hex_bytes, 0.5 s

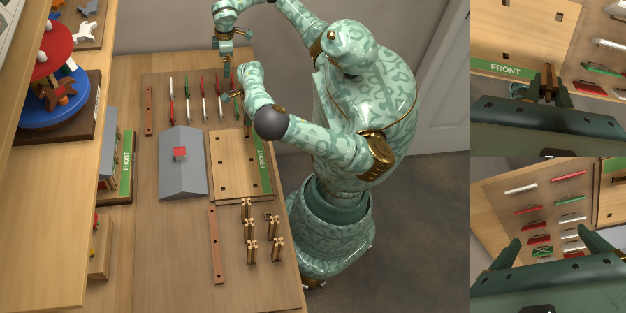R -38 996 1182, 0 100 0, 11 0 -99, 110. L 43 1075 974, -2 100 0, -11 0 99, 25. Base. Camera 1193, 0 80 60, 100 0 0

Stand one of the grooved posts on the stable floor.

8008008008008008000008027FC88D800800800DDE800800800
